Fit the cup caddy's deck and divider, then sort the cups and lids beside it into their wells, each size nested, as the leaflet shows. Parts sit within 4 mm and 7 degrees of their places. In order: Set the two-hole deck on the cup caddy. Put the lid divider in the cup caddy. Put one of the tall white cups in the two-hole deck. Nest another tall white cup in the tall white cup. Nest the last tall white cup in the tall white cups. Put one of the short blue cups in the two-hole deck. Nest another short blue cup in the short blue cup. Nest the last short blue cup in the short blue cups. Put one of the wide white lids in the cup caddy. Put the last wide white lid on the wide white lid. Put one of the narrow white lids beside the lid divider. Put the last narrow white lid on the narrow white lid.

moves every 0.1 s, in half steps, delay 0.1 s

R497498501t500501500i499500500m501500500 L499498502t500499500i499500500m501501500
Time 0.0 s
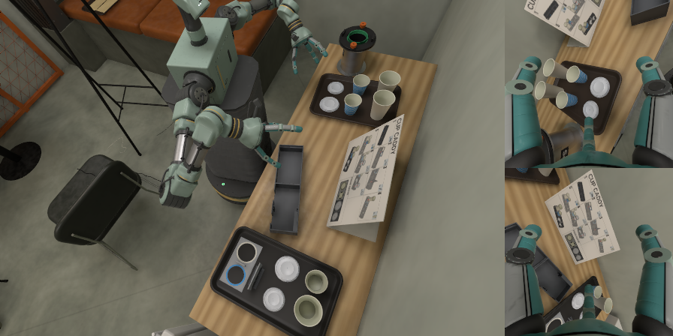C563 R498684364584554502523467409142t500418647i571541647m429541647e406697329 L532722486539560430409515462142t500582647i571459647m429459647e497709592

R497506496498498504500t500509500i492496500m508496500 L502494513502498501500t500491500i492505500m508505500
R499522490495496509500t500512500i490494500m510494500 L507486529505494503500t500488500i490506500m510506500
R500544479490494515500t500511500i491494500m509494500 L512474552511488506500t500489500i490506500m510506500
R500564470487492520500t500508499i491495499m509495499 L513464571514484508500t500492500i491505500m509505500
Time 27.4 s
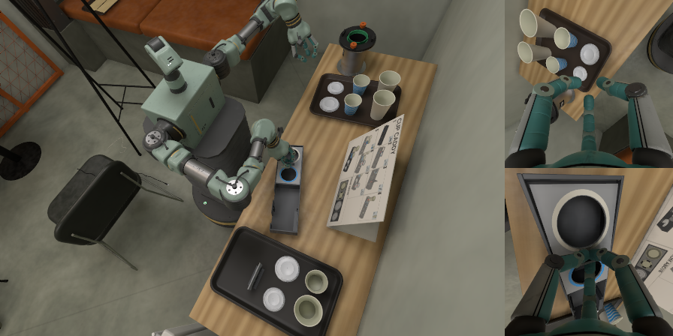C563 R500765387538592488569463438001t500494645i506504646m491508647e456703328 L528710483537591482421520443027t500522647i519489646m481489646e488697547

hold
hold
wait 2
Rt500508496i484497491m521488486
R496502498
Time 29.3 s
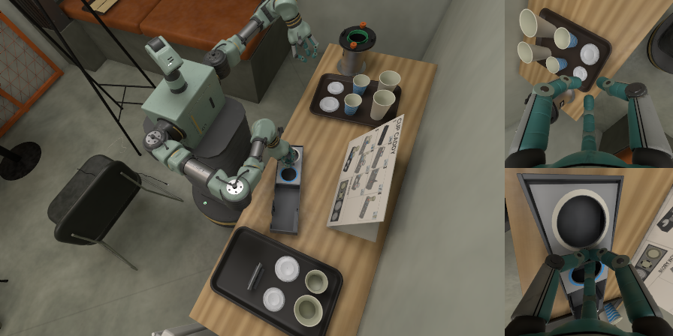C563 R500765386537592488569464438001t500493646i506504646m490507647e456702328 L528710483536591482421520443027t500522647i519489646m481489646e488697547

R498476499
R497480501
hold
hold
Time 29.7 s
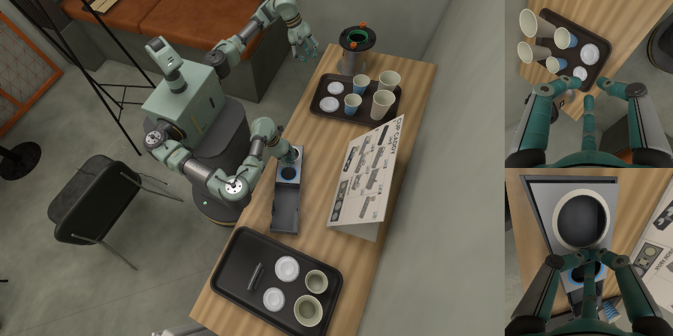C563 R500761387537592488569464438001t500493646i506504646m490507647e456699328 L528710483536591482421520443027t500522647i519489646m481489646e488697547

hold
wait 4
R496500498503498499500
R496504498504498500500
R496508498506498501500
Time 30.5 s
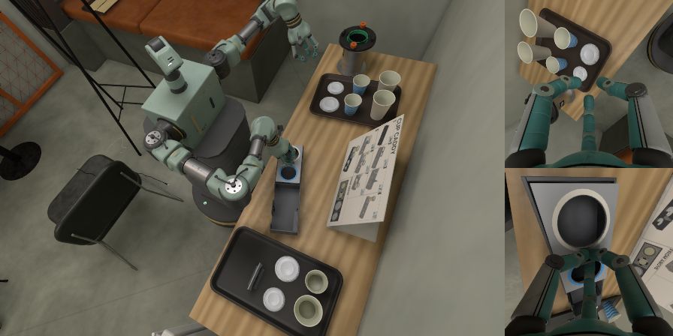C563 R500761387537592488570464438001t500493646i506504646m490507647e456700328 L528710483536591482421520443027t500522647i519489646m481489646e488697547

R496510498
R498510499503500499500
R498510499
R497510501
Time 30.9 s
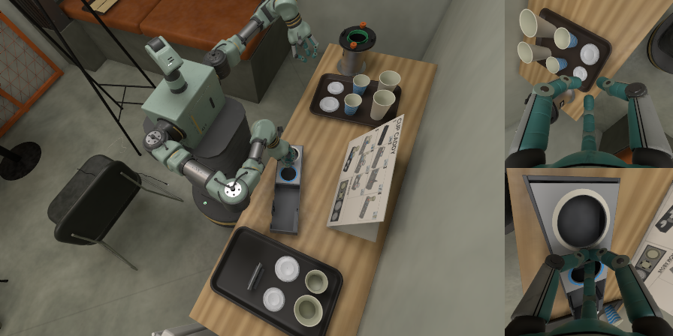C563 R500764387537592491570466438001t500493646i506504646m490507647e455702326 L528710483536591482421520443027t500522647i519489646m481489646e488697547

R496510500
R496510500t501507496i483499492
R496512498
R498496499
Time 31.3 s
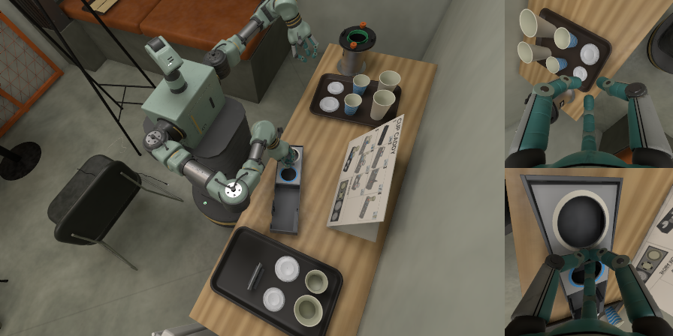C563 R500765387538592491570465438001t500493646i506504646m491507647e455703326 L528710483537591482421520443027t500522647i519489646m481489646e488697547

hold
hold
hold
hold
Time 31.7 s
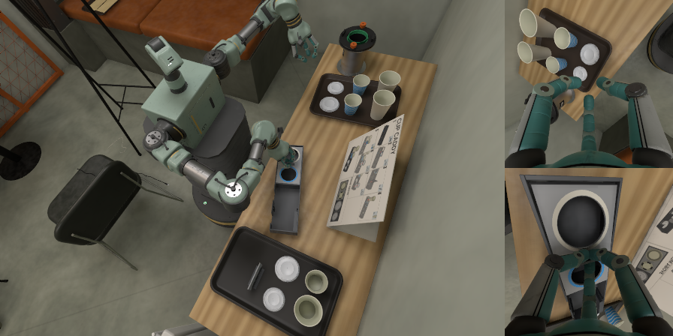C563 R500765387537592491570466438001t500493646i506503647m490507647e455703326 L528710483536591482421520443027t500522647i519489646m481489646e488697547

hold
R496500500
R496502500
R496506500
R496510500
hold
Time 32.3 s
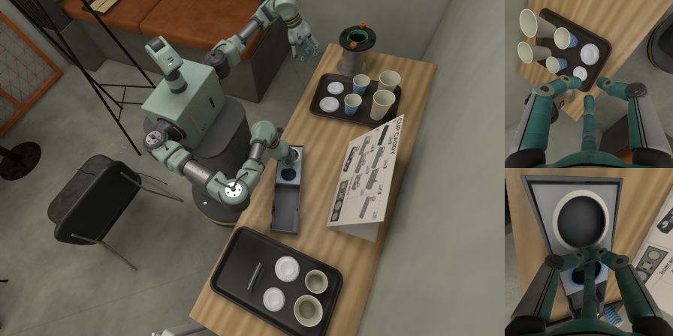C563 R500765387538592491570465438001t500493646i506504647m491507647e455703326 L528710483537591482421520443027t500522647i519489646m481489646e488697547

R498496499
Rt501507497i483499491m521486485
R498498499t501507497
Rt501507496
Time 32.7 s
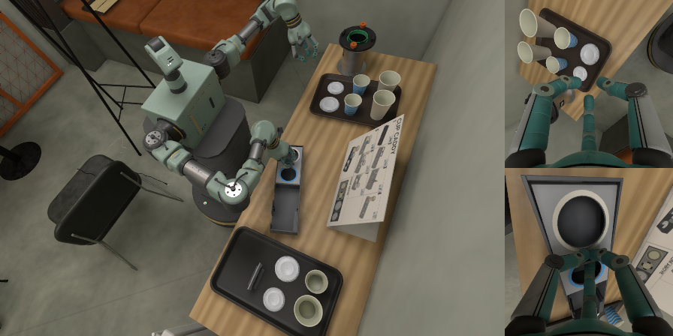C563 R500765387537592491570466438001t500493646i506503647m490507647e455703326 L528710483536591482421520443027t500522647i519489646m481489646e488697547

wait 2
R496490498
R496484498
R498478499
R498478499
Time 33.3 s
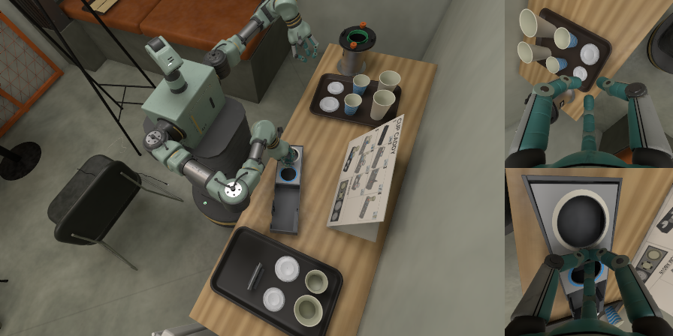C563 R500764387537592491570466437001t500493646i506503646m490507647e455702326 L528710483536591482421520443027t500522647i519489646m481489646e488697547

R498482499
hold
hold
hold
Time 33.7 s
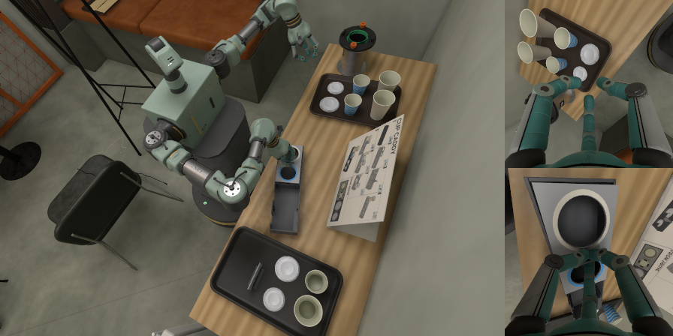C563 R500761387537592491570466437001t500493646i506503646m490507647e455700326 L528710483536591482421520443027t500522647i519489646m481489646e488697547

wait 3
R497500501
R497504501501498498500
R497508501504496497500
R496508498
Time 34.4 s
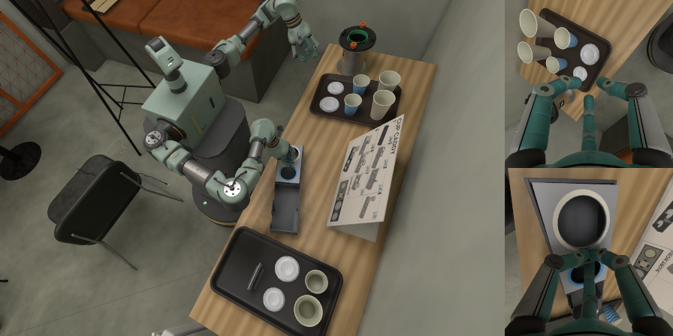C563 R500762387538592492570466438001t500493646i506503646m490507647e455700326 L528710483536591482421520443027t500522647i519489646m481489646e488697547

R496508498t501507497
R496508498t501507497
R498510499t501507497
R498510499t501507496
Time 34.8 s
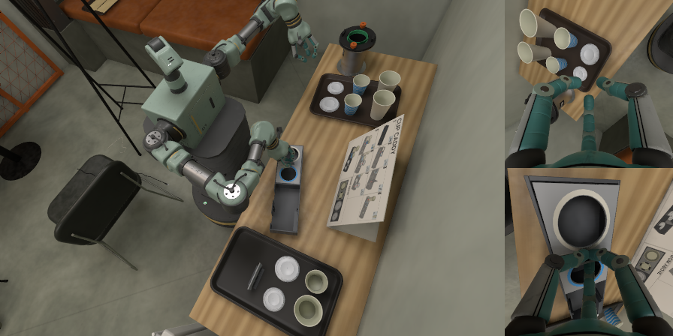C563 R500764387538592493571466438001t500493646i506503646m490507647e454702325 L528710483536591482421520443027t500522647i519489646m481489646e488697547

R498510499
R496510498
R496508498
hold
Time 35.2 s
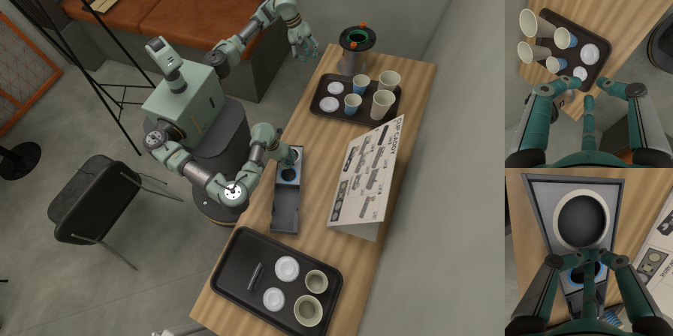C563 R500766387539592493571466438001t500493646i506503646m490507647e454704325 L528710483536591482421520443027t500522647i519489646m481489646e488697547

R498498499
hold
hold
hold
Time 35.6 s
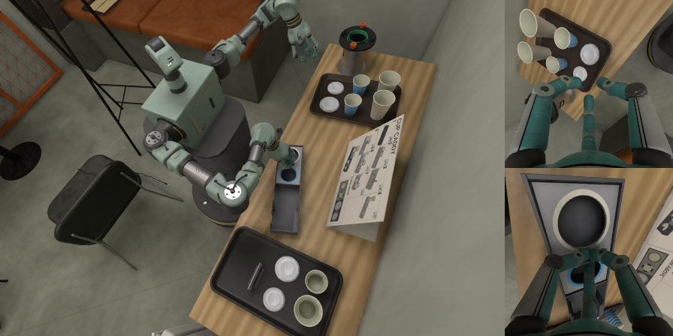C563 R500766387538592493571466438001t500493646i506503646m490507647e454704325 L528710483536591482421520443027t500522647i519489646m481489646e488697547

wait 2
Rt501506497i484498491m521488486
Rt501503498i492499496m511494494
Rt500499500i500501500m500500501
Rt500498500i501501500m499501500
Rt500497500i502502500m498501500
Rt500496500i503503500m497501499
R496498498t500492500i508506500m494503499
Ri509506500m494503499
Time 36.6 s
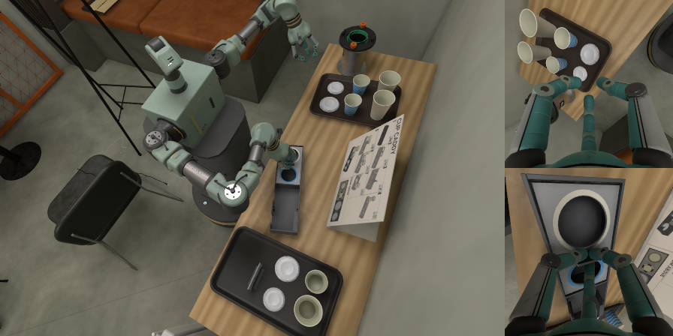C563 R500766387538592493571466438011t500487646i510506646m486509647e454704325 L528710483536591482421520443027t500522647i519489646m481489646e488697547

Ri507504500m497501500
Rt500497501i503501500m500499500
Rt500497501
Ri499500500
Rt500497501
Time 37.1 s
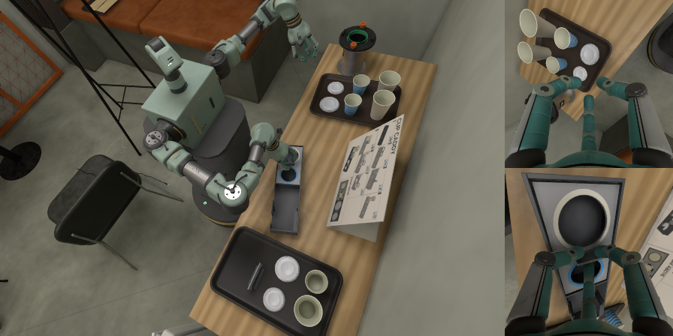C563 R500766387538592493571466438020t500483646i516509646m484509646e454704325 L528710483536591482421520443027t500522647i519489646m481489646e488697547

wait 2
R498482499t500497501
R498464499t500497502
R498442499t500499501
R496434495t500499500i502501500m499501500
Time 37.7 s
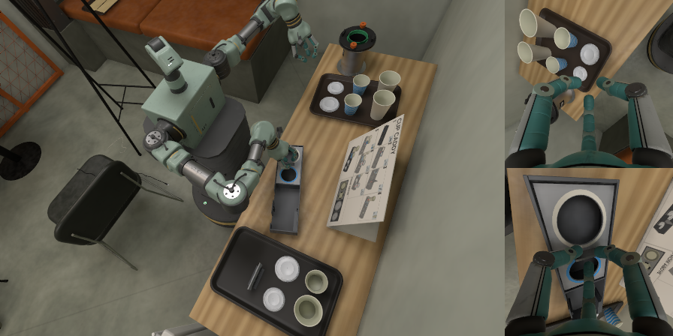C563 R500762386538592493571466438022t500480647i515509646m484509646e454702325 L528710483536591482421520443027t500522647i519489646m481489646e488697547

R489442474504504502500t500500499
R482458446506508506500
R472478418510514508500
R466488399510518508500e428510424
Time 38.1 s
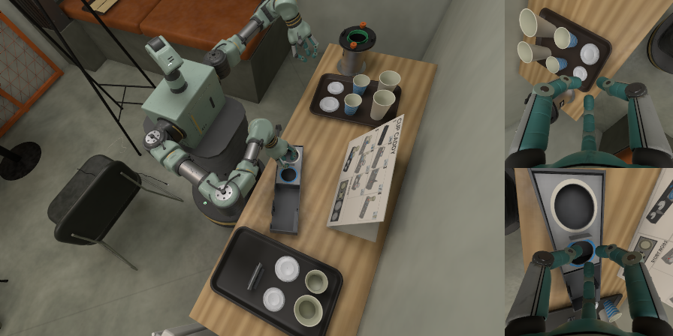C563 R498753381536593494569469435024t500480647i517510646m483510646e450695321 L528710483536591482421520443027t500522647i519489646m481489646e488697547

R464496387511522509500e416520420
R463498381513522509500
R461498380513522509500
R460498378513522509500
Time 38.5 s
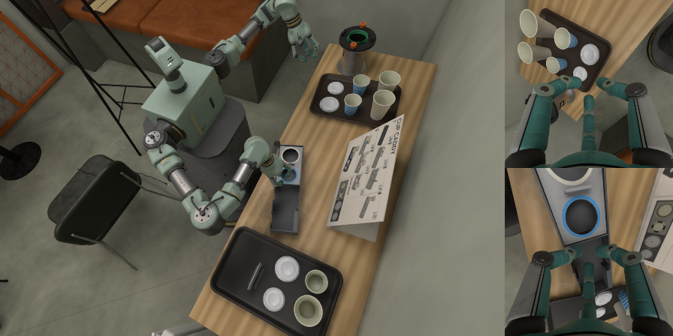C563 R492753360531595497562478424024t500480647i517510646m483510646e435697307 L528710483537591482421520443027t500522647i519489646m481489646e488697547

R460498378512522511500
R462498379512524511500
R462498379513522509500
R462498379511522509500
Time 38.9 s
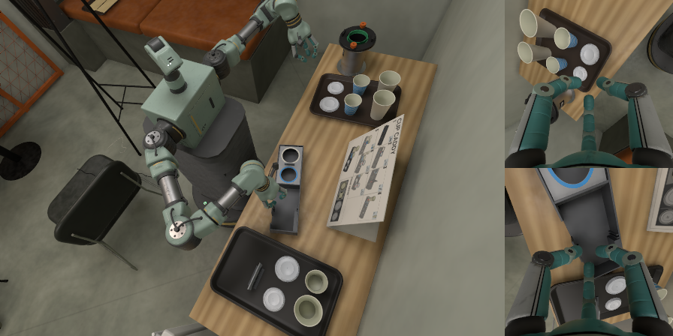C563 R484753336524597502550490414024t500480647i517510646m483510646e412699294 L528710483537591482421520443027t500522647i519489646m481489646e487697547

R460498378511522509500
R460498378512524511500
R460498378512524511500
R462498379512522511500
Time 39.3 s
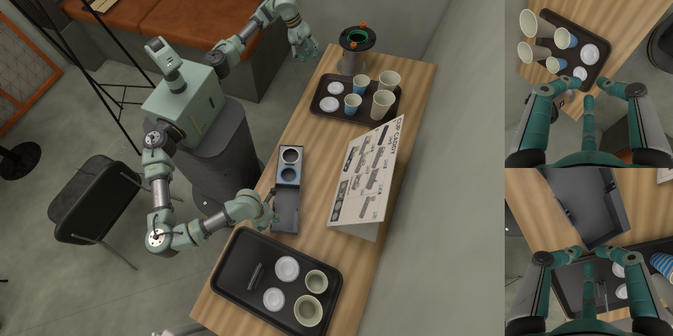C563 R478753316519598506539498408024t500480647i517510646m483510646e401699291 L528710483537591482421520443027t500522647i519489646m481489646e487697547

R461498380513522509500
R461498380513522509500
R461498380510522510500
R463498384510522510500
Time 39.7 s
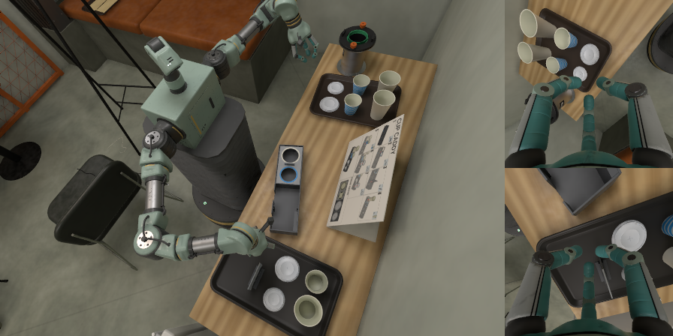C563 R471753294514598512525509404024t500480647i517510646m483510646e392699289 L528710483537591482421520443027t500522647i519489646m481489646e487697547

R466498392510520510500
R468502400510520508500
R474512419506516506500
R479526443504512505500
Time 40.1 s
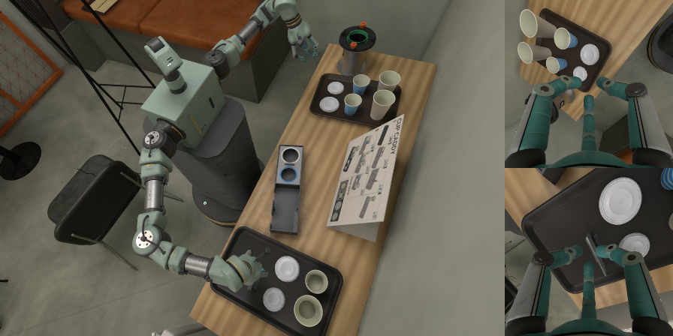C563 R464753274510598518512517402024t500480647i517510646m483510646e392698289 L528710483537591482421521443027t500522647i519489646m481489646e487697547

R488534468
R495536488
R498524499
hold
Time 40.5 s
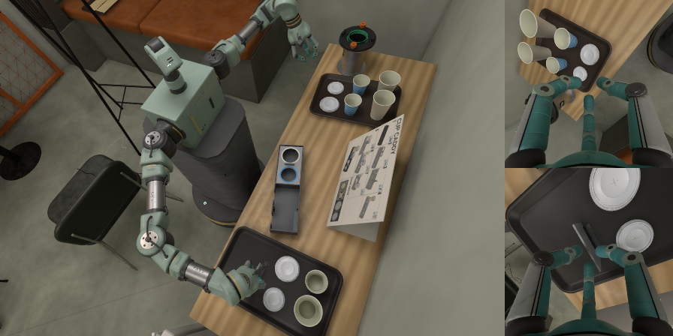C563 R462760269509598519508518402024t500480647i517510646m483510646e394700289 L528710483537591482421521443027t500522647i519489646m481489646e487697547

hold
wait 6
R498498504
hold
hold
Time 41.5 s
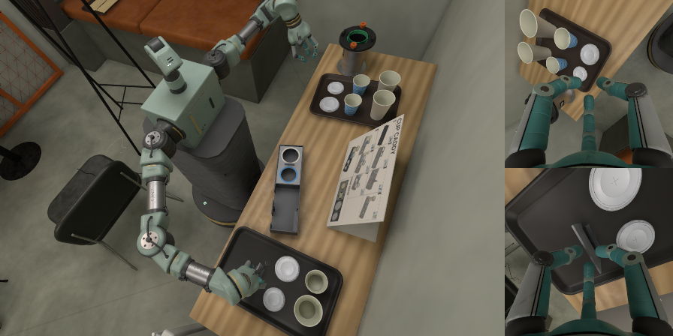C563 R463761269509598519508518402024t500480647i517510646m483510646e394701289 L528710483537591482421521443027t500522647i519489646m481489646e487697547

hold
R498506504
R497516505
R497526505
R498528504
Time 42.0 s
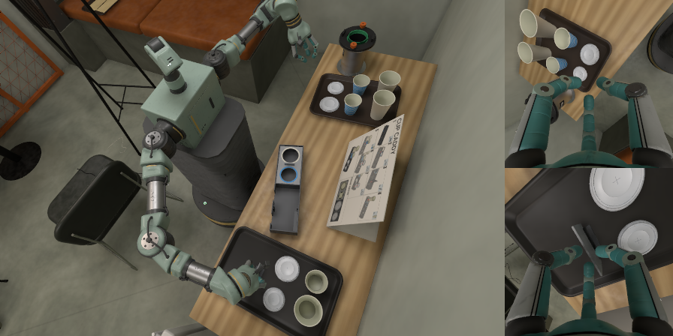C563 R462763269509598519508518402024t500480647i517510646m483510646e394702289 L528710483537591482421521443027t500522647i519489646m481489646e487697547

R500526504
R500522504
hold
hold
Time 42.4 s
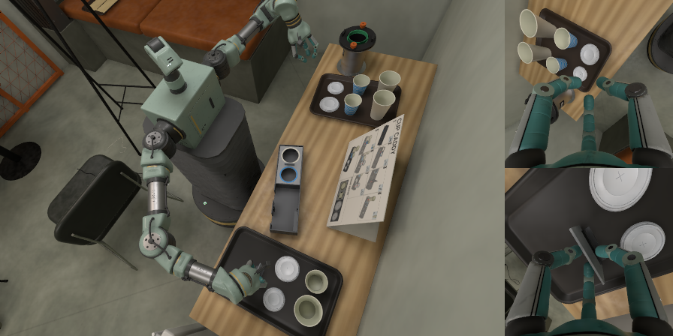C563 R463768270509598519508518402024t500480647i517510646m483510646e394705289 L528710483536591482421520443027t500522647i519489646m481489646e487697547

R497498501
Rt500504500i497498500m503498500
Rt500505500i496498500m504498500
R499498502t500505500i496498500
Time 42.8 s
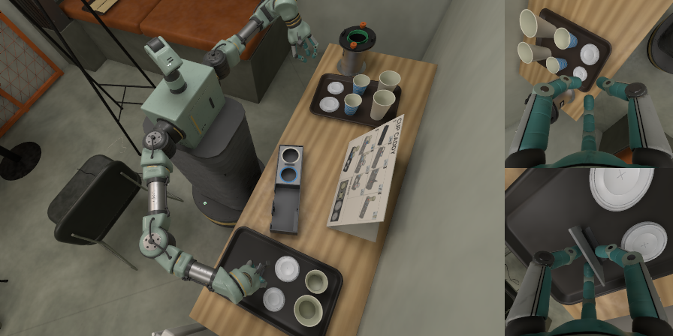C563 R463768270509598519508518402021t500482647i516510646m484509646e393705289 L528710483537591482421521443027t500522647i519489646m481489646e487697547

Rt500505500i496497500m504498500
Rt500505500i496497500m504498500
Rt500505500i496497500m504497500
Rt500505500i496498500m504497500
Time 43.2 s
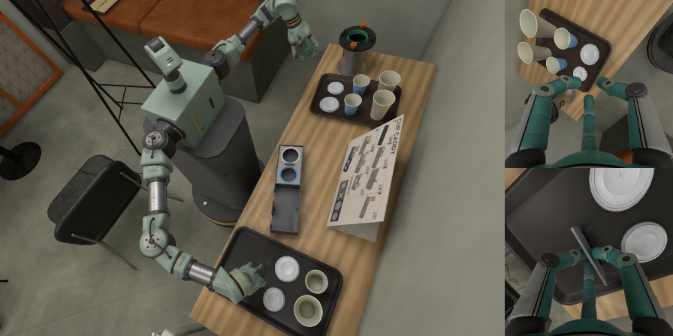C563 R463768270509598519508518402010t500488647i512507647m488507647e393705289 L528710483537591482421521443027t500522647i519489646m481489646e487697547

Rt500505500i498499500m504497500
Rt500499500i500500499m505498500
Rm505498500
Rt500503499i497498499m502499499
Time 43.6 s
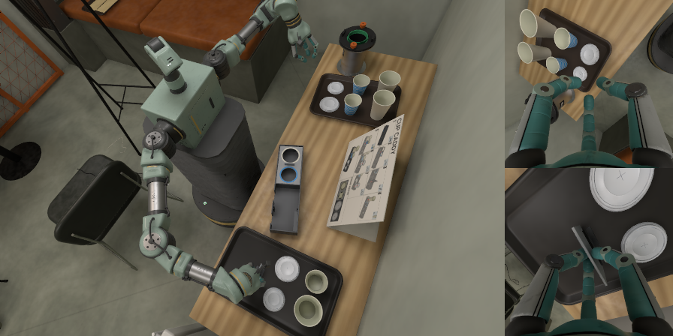C563 R463768270509598519508518402005t500490647i511507647m492504647e393705289 L528710483537591482421521443027t500522647i519489646m481489646e487697547

Rt500509497i491495496m507496495
Rt500513494i484491492m513493491
Rt500514493i482490489m516491489
hold
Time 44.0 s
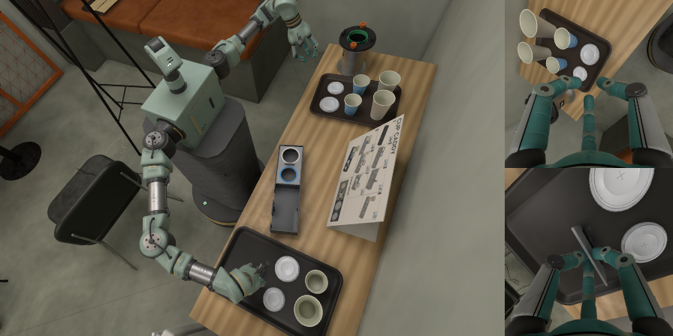C563 R463768270509598519508518402001t500493646i510506647m494503646e393705289 L528710483537591482421520443027t500522647i519489646m481489646e487697547

hold
R497480501i483489489
R497462501
R499444502500502500500
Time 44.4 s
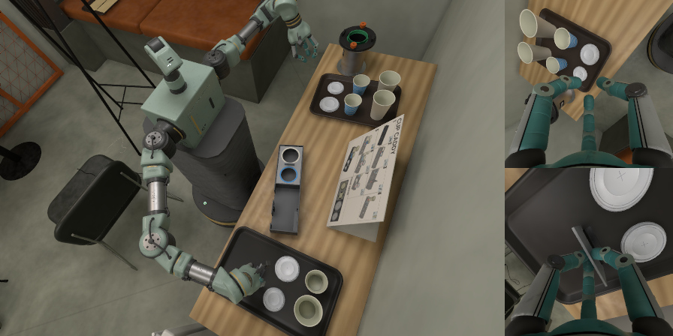C563 R463767270509598519508518402001t500493646i510506647m494503646e393704289 L528710483536591482421521443027t500522647i519489646m481489646e487697547

R501440507500506500500
R504438514500514500500
R508442523500524500500
R518454542502534501500
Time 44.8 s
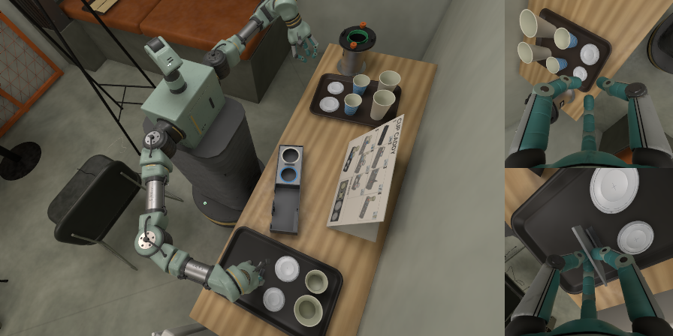C563 R463756271510598518503518402001t500493646i510506647m494503646e393700289 L528710483537591482421521443027t500522647i519489646m481489646e487697547

R526466560502540501500
R533478577500544500500
R537484587500546500500
R540490593500546500500
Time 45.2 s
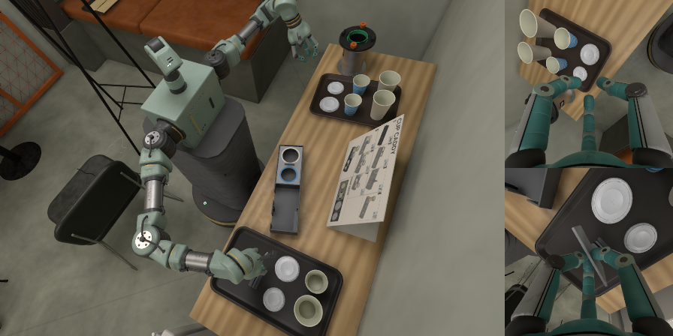C563 R469751282514598515478518404001t500493646i510506647m494503646e392698289 L528710483537591482421521443027t500522647i519489646m481489646e487697547

R543492597503546499500
R544494595501546498500
R543494597501546498500
R543496597500546500500
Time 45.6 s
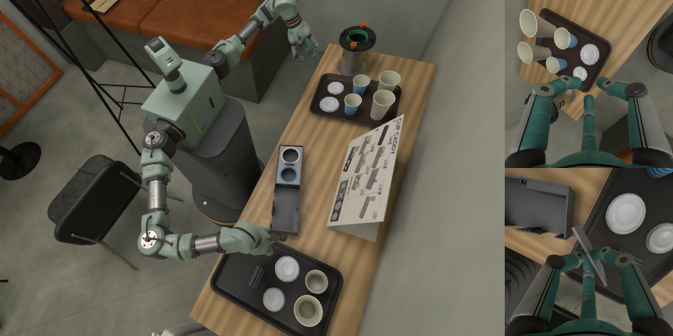C563 R477750299518598510451518415001t500493646i510506647m494503646e395700290 L528710483536591482421520443027t500522647i519489646m481489646e487697547

R543494597500546500500
R543494597502546501500
R543494597503546499500
R542494594501546498500e580512526
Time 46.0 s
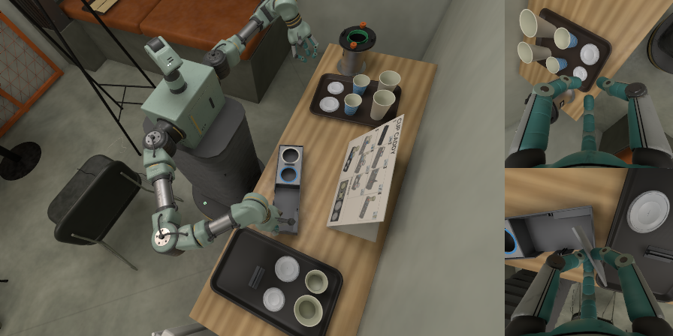C563 R486749316520598505429518432001t500493646i510506647m494503646e405701292 L528710483536591482421520443027t500522647i519489646m481489646e487697547

R540496588500544500500
R534498576500540500500
R525500559500536500500
R514512537500526500500
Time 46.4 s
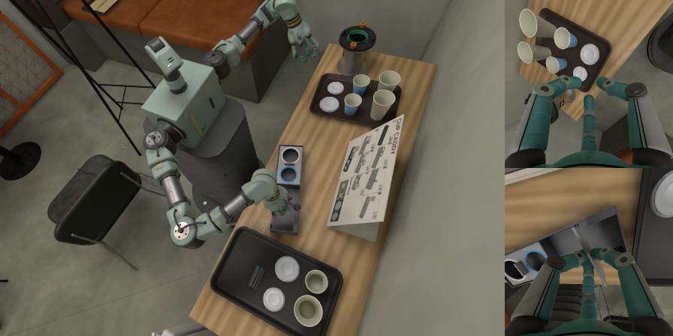C563 R493749332521598499413518453001t500493646i510506647m494503646e419702297 L528710483536591482421520443027t500522647i519489646m481489646e487697547

R506522519
R501520507500506500500
hold
hold
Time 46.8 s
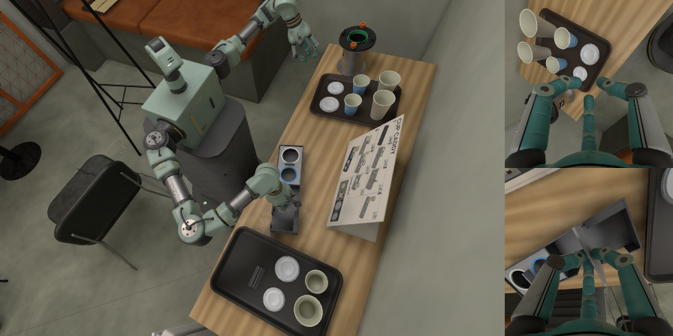C563 R495752335520598497409518462000t500493646i510506647m494503646e424704299 L528710483536591482421520443027t500522647i519489646m481489646e487697547

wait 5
R496498498
R497498496
hold
hold
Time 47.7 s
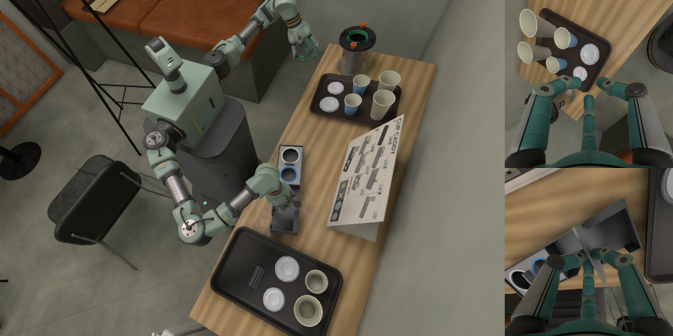C563 R495753335520598497409518462000t500493646i510506647m494503646e424704299 L528710483536591482421520443027t500522647i519489646m481489646e487697547

R496498498
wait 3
R496500503496498498500
R494504506493498496500
R493506508492496498500
